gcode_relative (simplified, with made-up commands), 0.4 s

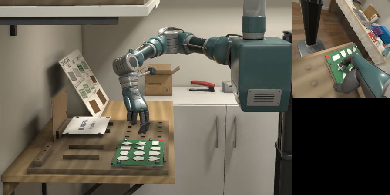R 434 -80 81, 11 -18 -98, -50 84 -21, 52, tips 15 14 125, 24 82 125, 6 80 125, -10 40 66, -21 39 59. Base. Camera 332 1579 571, 4 -97 -23, -100 -4 -1

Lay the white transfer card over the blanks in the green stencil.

G91 G1 X62.6 Y-92.1 Z7.3 A-10.5 B-7.2 C31.8 S25.6
M100 (thumb) -0.3 8.8 0.1
M100 (index) 0.0 -7.5 0.2
M100 (middle) 0.0 -8.0 0.1
